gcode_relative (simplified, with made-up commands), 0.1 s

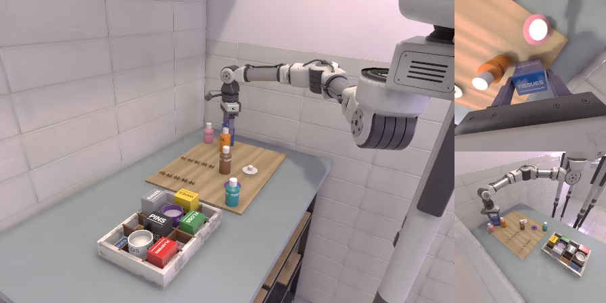R 835 -275 77, 0 -1 -100, 78 -62 0, 64. Base. Camera 140 711 562, 52 -74 -44, -80 -60 6

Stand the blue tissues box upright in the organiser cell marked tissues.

G91 G1 X0.0 Y0.0 Z0.0 A0.0 B0.0 C0.0 S23.9
